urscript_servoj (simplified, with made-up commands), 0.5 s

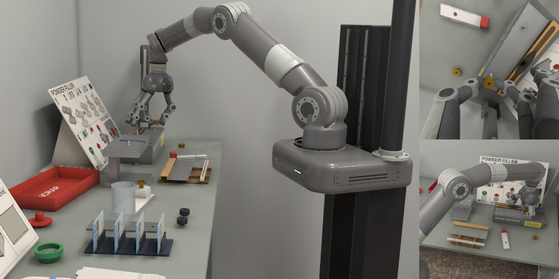R joints 61 49 -12 59 -13 85 -102, 353 -645 121, 5 0 -100, 99 10 5, 18, tips 0 -22 175, 30 95 176, 0 19 177, -30 96 176. Torso joints 692. Base. Camera 819 1273 493, -32 -92 -22, -94 33 2
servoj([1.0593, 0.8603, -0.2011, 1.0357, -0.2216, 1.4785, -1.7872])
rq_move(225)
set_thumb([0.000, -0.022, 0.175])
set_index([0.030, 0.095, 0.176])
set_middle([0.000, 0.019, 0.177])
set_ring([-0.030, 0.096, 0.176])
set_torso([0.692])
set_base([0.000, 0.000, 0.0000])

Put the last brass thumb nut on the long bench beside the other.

servoj([1.2743, 0.8215, -0.0605, 1.1441, -0.3274, 1.4150, -2.5313])
rq_move(250)
set_thumb([0.000, -0.002, 0.167])
set_middle([0.000, -0.011, 0.163])
set_ring([-0.030, 0.095, 0.176])
